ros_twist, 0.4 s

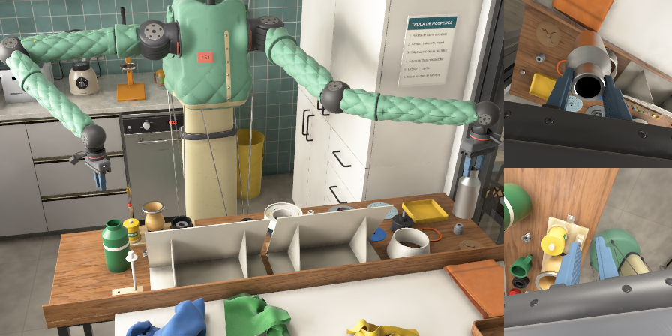R 451 -508 1032, 0 0 -100, -87 -50 0, 21. L 932 739 1207, 0 0 -100, 22 -98 0, 38. Base. Camera 2303 -352 2081, -85 20 -48, 23 97 1

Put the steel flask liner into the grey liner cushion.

right_twist: {linear: {x: 0.000, y: 0.000, z: 0.000}, angular: {x: 0.00, y: 0.00, z: 0.00}}
right_gripper: {position: 0.021}
left_twist: {linear: {x: 0.056, y: -0.030, z: 0.069}, angular: {x: 0.00, y: 0.01, z: -0.07}}
left_gripper: {position: 0.029}
cmd_vel: {linear: {x: 0.000, y: 0.000}, angular: {z: 0.000}}
